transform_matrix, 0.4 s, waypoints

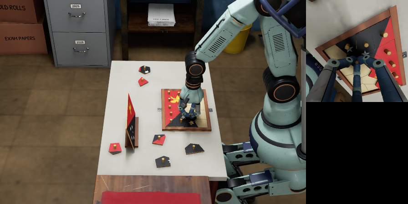R 322 4 27, 0 0 -100, 57 -82 0, 4, tips 0 -10 145, 9 5 145, -9 5 145. Base. Camera 486 1253 1178, -1 -75 -66, -100 0 1
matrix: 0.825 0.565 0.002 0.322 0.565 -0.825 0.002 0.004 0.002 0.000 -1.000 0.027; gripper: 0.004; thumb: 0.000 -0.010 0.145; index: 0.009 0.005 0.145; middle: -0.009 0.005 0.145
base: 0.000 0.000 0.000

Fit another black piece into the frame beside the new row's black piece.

matrix: 0.825 0.565 0.003 0.322 0.565 -0.825 0.002 0.005 0.003 0.000 -1.000 0.026; gripper: 0.013; thumb: 0.000 -0.015 0.146; index: 0.012 0.007 0.146; middle: -0.012 0.007 0.146
